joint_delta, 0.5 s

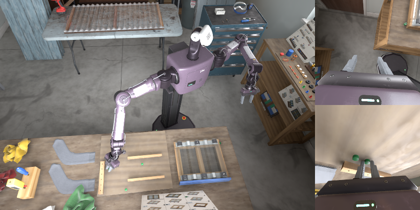R joints 84 90 -135 68 -27 -9 -30, 293 -777 26, 15 -48 -87, 96 29 0, 16. L joints 90 110 -95 132 -64 -5 90, 356 386 204, 35 -11 -93, -34 -94 -1, 62. Torso joints 789. Base. Camera 802 -670 1404, -50 28 -82, 46 89 2

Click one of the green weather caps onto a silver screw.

R520530529520468484465484 L500501500500500500500500 B500500500
